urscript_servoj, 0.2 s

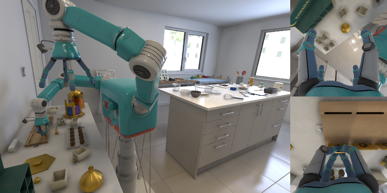R joints 88 53 -97 91 -83 67 15, 500 -235 53, -1 -1 -100, -78 -62 1, 1, tips 0 -8 122, 8 0 123, 0 7 123, -7 0 123. L joints 138 77 -95 88 -50 114 -47, 378 317 483, 0 0 -100, 0 -100 0, 126, tips 0 73 123, 73 0 123, 0 -73 123, -73 0 123. Torso joints 416. Base. Camera 433 845 577, -54 -80 -27, -83 55 4
servoj([1.5397, 0.9196, -1.6923, 1.5898, -1.4462, 1.1771, 0.2635]) # right
rq_move(253) # right
set_thumb([0.000, -0.008, 0.122]) # right
set_index([0.008, 0.000, 0.123]) # right
set_middle([0.000, 0.007, 0.123]) # right
set_ring([-0.007, 0.000, 0.123]) # right
servoj([2.4014, 1.3380, -1.6586, 1.5324, -0.8773, 1.9823, -0.8201]) # left
rq_move(0) # left
set_thumb([0.000, 0.073, 0.123]) # left
set_index([0.073, 0.000, 0.123]) # left
set_middle([0.000, -0.073, 0.123]) # left
set_ring([-0.073, 0.000, 0.123]) # left
set_torso([0.416])
set_base([0.000, 0.000, 0.0000])

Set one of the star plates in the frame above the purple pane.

servoj([1.5760, 0.9820, -1.6704, 1.6411, -1.4098, 1.2152, 0.2922]) # right
rq_move(255) # right
set_thumb([0.000, 0.011, 0.109]) # right
set_index([-0.020, 0.000, 0.100]) # right
set_middle([0.000, -0.022, 0.098]) # right
set_ring([0.020, 0.000, 0.100]) # right
servoj([2.4019, 1.3382, -1.6584, 1.5333, -0.8770, 1.9823, -0.8192]) # left
set_base([0.000, 0.000, -0.0003])
